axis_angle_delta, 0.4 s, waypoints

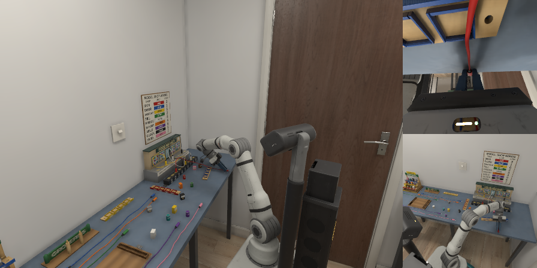R 447 -260 16, -64 -28 -71, 40 -91 0, 11. Base. Camera -205 836 622, 59 -76 -27, -79 -61 -1

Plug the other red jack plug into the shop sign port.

position: 0.2 -0.2 0.9; rotation: -0.10 -0.97 0.23 2.3; gripper: 0.0
base: 0.0 0.0 0.0
